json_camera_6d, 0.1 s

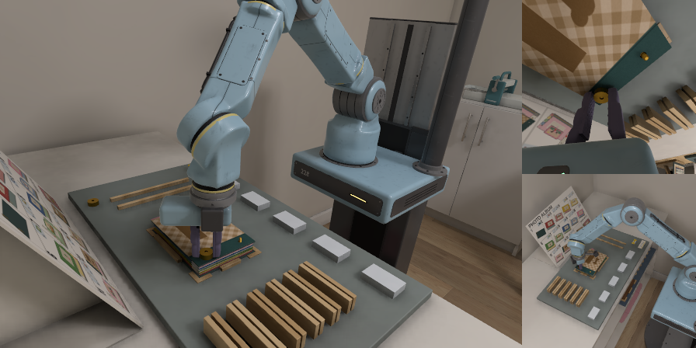R -78 120 583, -6 91 40, 99 2 10, 21. Base. Camera 410, 6 -91 -41
{"arm": {"position": [-0.078, 0.120, 0.583], "rotation": [-0.083, -0.408, 0.909, 0.995, 0.022, 0.101], "gripper": 0.021}, "base": [0.000, 0.000, 0.000]}

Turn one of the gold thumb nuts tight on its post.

{"arm": {"position": [-0.079, 0.122, 0.577], "rotation": [0.386, -0.357, 0.851, 0.921, 0.210, -0.329], "gripper": 0.015}, "base": [0.000, 0.000, 0.000]}
